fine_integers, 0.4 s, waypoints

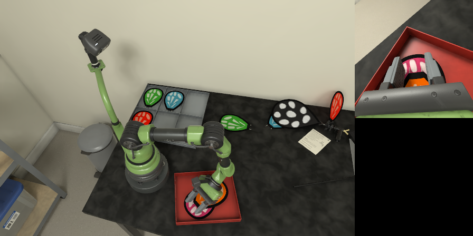R 91 -221 32, -83 -12 -55, -15 99 0, 41. Camera -48 -457 868, 27 58 -77, 87 -50 -7
9052,-22111,3191,1576,-21476,848,4103

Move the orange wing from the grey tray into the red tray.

9101,-22125,4761,1572,-21461,847,4170
